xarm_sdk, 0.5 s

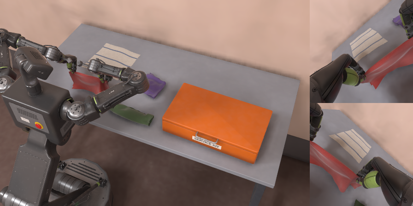R 425 -101 129, -2 3 -100, 99 11 -2, 0, tips 15 36 125, 22 50 126, 3 52 126, -13 47 122, -28 49 109. L 421 103 128, -2 -5 -100, -100 8 1, 0, tips 14 -38 125, 17 -52 126, 5 -50 125, -12 -47 122, -27 -49 110. Base. Camera -788 -1031 1562, 60 30 -74, 42 -91 -2
right.set_servo_cartesian([424.8, -101.3, 129.2, -179.0, -2.1, 96.2])
right.set_gripper_position(0)
right.move_thumb(15.0, 36.4, 125.5)
right.move_index(22.2, 50.2, 125.7)
right.move_middle(3.5, 51.7, 125.8)
right.move_ring(-12.6, 47.2, 121.6)
right.move_little(-27.9, 48.6, 109.1)
left.set_servo_cartesian([420.7, 103.1, 128.3, 179.2, -2.9, -94.3])
left.set_gripper_position(0)
left.move_thumb(14.4, -37.8, 124.7)
left.move_index(17.4, -51.5, 125.7)
left.move_middle(4.6, -50.4, 124.6)
left.move_ring(-12.3, -46.9, 121.8)
left.move_little(-27.2, -48.7, 109.7)
base.move(0.0, 0.0, 0.0)

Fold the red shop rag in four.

right.set_servo_cartesian([467.0, -99.4, 86.5, -176.9, -2.4, 96.2])
right.move_thumb(17.0, 58.4, 117.4)
right.move_index(20.1, 39.0, 121.5)
right.move_middle(4.2, 45.6, 122.8)
right.move_ring(-12.6, 47.1, 121.5)
right.move_little(-27.7, 49.3, 109.0)
left.set_servo_cartesian([462.9, 103.8, 85.6, 177.0, -3.1, -94.2])
left.move_thumb(18.4, -65.5, 112.2)
left.move_index(19.6, -34.6, 118.7)
left.move_middle(4.9, -44.3, 121.4)
left.move_ring(-12.3, -47.6, 121.7)
left.move_little(-27.1, -48.7, 109.7)
base.move(0.0, -0.2, 0.0)
